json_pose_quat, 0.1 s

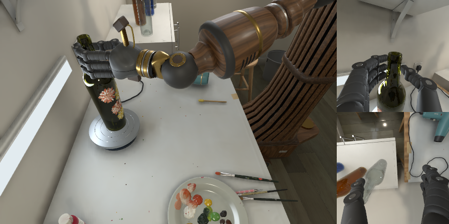R 700 -236 314, 0 0 -100, 0 100 0, 126, tips 0 -75 145, 23 74 147, 0 74 147, -23 74 147. L 814 414 291, 92 -40 0, -40 -92 1, 28, tips 0 25 144, 23 -19 146, 0 -20 146, -23 -21 146. Camera 625 838 516, 1 -69 -73, -100 2 -3
{"right": {"position": [0.700, -0.236, 0.314], "rotation": [0.001, 0.000, -1.000, 0.000], "gripper": 0.126, "thumb": [0.000, -0.075, 0.145], "index": [0.023, 0.074, 0.147], "middle": [0.000, 0.074, 0.147], "ring": [-0.023, 0.074, 0.147]}, "left": {"position": [0.814, 0.414, 0.291], "rotation": [0.150, 0.692, -0.141, 0.692], "gripper": 0.028, "thumb": [0.000, 0.025, 0.144], "index": [0.023, -0.019, 0.146], "middle": [0.000, -0.020, 0.146], "ring": [-0.023, -0.021, 0.146]}}

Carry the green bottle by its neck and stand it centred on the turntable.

{"right": {"position": [0.700, -0.237, 0.314]}, "left": {"position": [0.813, 0.414, 0.290], "gripper": 0.013, "thumb": [0.000, 0.003, 0.136], "index": [0.023, -0.007, 0.143], "middle": [0.000, -0.009, 0.142], "ring": [-0.023, -0.010, 0.143]}}
